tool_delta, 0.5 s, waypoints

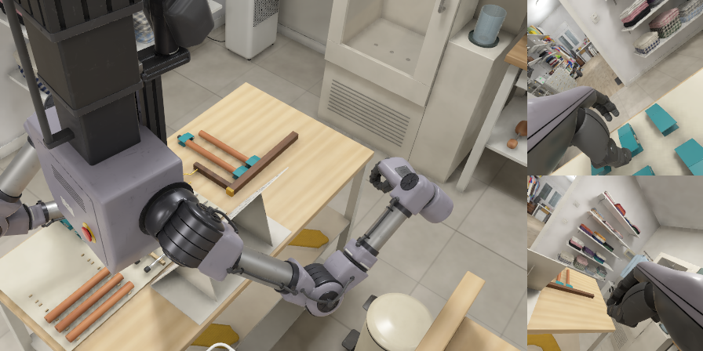R 350 1088 1020, -18 86 47, -32 -50 80, 0, tips 15 41 123, 21 51 125, 5 49 125, -12 41 60, -27 39 55. L -473 1365 1171, -4 100 4, 78 5 -62, 58, tips 15 -10 124, 24 -83 126, 5 -83 125, -11 -40 66, -27 -38 59. Base. Camera 2231, 4 73 69, 100 -5 0

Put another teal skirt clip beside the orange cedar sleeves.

R500500500500500500501t501503499i500498499m500499500r500500500l500500500 L500501540501499499501t500500500i500500500m500501500r500500500l500500500 B500500500
